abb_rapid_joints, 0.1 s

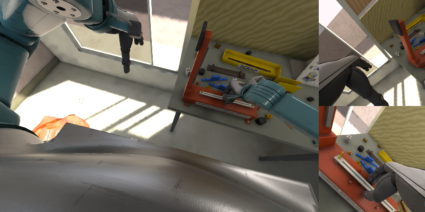R joints 48 53 -66 118 26 -74 67, 468 -233 862, -2 -2 -100, 100 -5 -2, 29, tips 15 24 125, 24 68 125, 6 69 126. L joints 81 42 -53 142 63 -115 81, 387 158 1107, 0 0 -100, -100 0 0, 96, tips 15 12 123, 21 -106 124, 4 -106 125. Torso joints 326. Base. Camera 121 14 1360, 42 10 -90, 24 -97 0
T_ROB_R: MoveAbsJ [48.4,53.0,-66.0,117.9,25.5,-73.6,67.2], vmax, fine, tool0;
T_ROB_R: g_MoveTo 29.2;
T_ROB_R: Set_thumb [15.3,24.4,124.8];
T_ROB_R: Set_index [23.7,68.3,125.4];
T_ROB_R: Set_middle [6.3,68.9,125.6];
T_ROB_L: MoveAbsJ [81.0,41.5,-53.4,141.7,62.8,-115.5,81.4], vmax, fine, tool0;
T_ROB_L: g_MoveTo 96.0;
T_ROB_L: Set_thumb [15.2,12.0,123.1];
T_ROB_L: Set_index [21.2,-105.7,124.2];
T_ROB_L: Set_middle [4.1,-106.2,125.3];
Set_torso [326.0];
Set_base [0.0,0.0,0.0];

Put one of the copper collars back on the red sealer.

T_ROB_R: MoveAbsJ [48.7,53.1,-65.8,118.1,25.9,-73.9,67.1], vmax, fine, tool0;
T_ROB_R: g_MoveTo 29.5;
T_ROB_R: Set_thumb [15.4,24.1,124.8];
T_ROB_R: Set_index [23.7,68.4,125.4];
T_ROB_R: Set_middle [6.2,69.0,125.6];
